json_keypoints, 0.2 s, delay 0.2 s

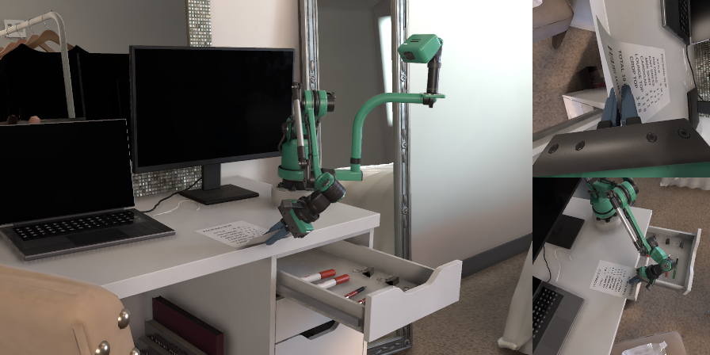R 359 -54 749, -22 -71 -66, -50 -50 71, 3. Camera 1601 11 1148, -98 -6 -21, -7 100 2
{"arm": {"points": [386.2, 31.9, 828.5, 365.1, -48.1, 740.8, 353.6, -59.6, 757.1]}}

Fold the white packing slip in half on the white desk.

{"arm": {"points": [390.1, 35.7, 833.7, 368.4, -44.8, 746.8, 358.4, -54.8, 760.9]}}
